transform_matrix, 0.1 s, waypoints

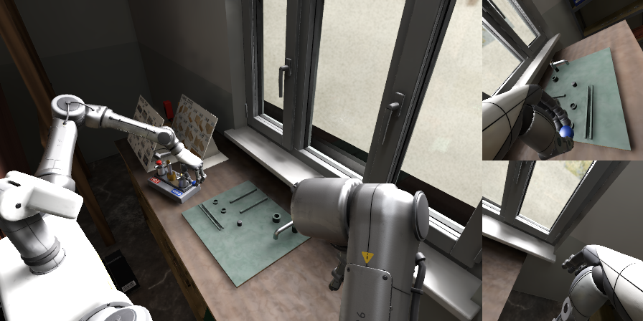R 455 -481 1224, 0 1 -100, 88 -48 0, 104, tips 9 -10 133, 25 112 135, 7 113 135, -11 113 131. L 600 296 915, 0 0 -100, -44 90 0, 18, tips 15 -32 135, 26 -65 136, 7 -67 135, -11 -47 60. Base. Camera 101 -566 1690, 55 61 -57, 71 -70 -5
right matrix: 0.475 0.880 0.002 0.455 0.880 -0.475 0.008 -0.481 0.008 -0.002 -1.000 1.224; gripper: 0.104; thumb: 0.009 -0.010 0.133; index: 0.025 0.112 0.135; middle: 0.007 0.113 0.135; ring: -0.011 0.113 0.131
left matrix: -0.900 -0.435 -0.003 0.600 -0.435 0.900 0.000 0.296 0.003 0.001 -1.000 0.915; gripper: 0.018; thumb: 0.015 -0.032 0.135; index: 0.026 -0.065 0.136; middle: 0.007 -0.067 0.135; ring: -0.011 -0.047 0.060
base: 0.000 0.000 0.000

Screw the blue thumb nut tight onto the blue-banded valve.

right matrix: 0.471 0.882 -0.001 0.455 0.882 -0.471 0.007 -0.481 0.006 -0.004 -1.000 1.224
left matrix: -0.784 -0.620 -0.007 0.602 -0.620 0.784 0.005 0.355 0.003 0.008 -1.000 0.941; gripper: 0.002; thumb: 0.016 -0.042 0.132; index: 0.025 -0.058 0.133; middle: 0.007 -0.063 0.134; ring: -0.011 -0.046 0.061
